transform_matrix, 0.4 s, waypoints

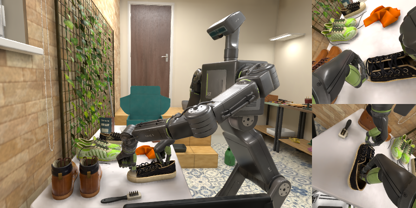R 347 -8 57, -14 8 -99, 96 -23 -16, 0, tips 14 39 125, 17 51 126, 6 45 64, -10 43 57, -22 41 52. L 498 -21 37, -16 9 -98, -23 97 13, 0, tips 17 -40 106, 19 -50 107, 7 -45 63, -11 -43 56, -22 -42 51. Base. Camera 643 811 467, -29 -95 -13, -96 29 2
right matrix: 0.238 0.961 -0.140 0.347 0.970 -0.228 0.084 -0.008 0.049 -0.156 -0.987 0.057; gripper: 0.000; thumb: 0.014 0.039 0.125; index: 0.017 0.051 0.126; middle: 0.006 0.045 0.064; ring: -0.010 0.043 0.057; little: -0.022 0.041 0.052
left matrix: -0.960 -0.228 -0.164 0.498 -0.244 0.965 0.091 -0.021 0.138 0.128 -0.982 0.037; gripper: 0.000; thumb: 0.017 -0.040 0.106; index: 0.019 -0.050 0.107; middle: 0.007 -0.045 0.063; ring: -0.011 -0.043 0.056; little: -0.022 -0.042 0.051
base: 0.000 0.000 0.000

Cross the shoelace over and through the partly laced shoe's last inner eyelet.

right matrix: 0.228 0.963 -0.147 0.345 0.973 -0.218 0.080 -0.006 0.045 -0.161 -0.986 0.052; thumb: 0.016 0.055 0.119; index: 0.019 0.036 0.120; middle: 0.007 0.045 0.063; ring: -0.010 0.043 0.056; little: -0.022 0.042 0.051
left matrix: -0.959 -0.229 -0.166 0.496 -0.247 0.964 0.098 -0.020 0.138 0.135 -0.981 0.032; thumb: 0.019 -0.050 0.101; index: 0.022 -0.042 0.102
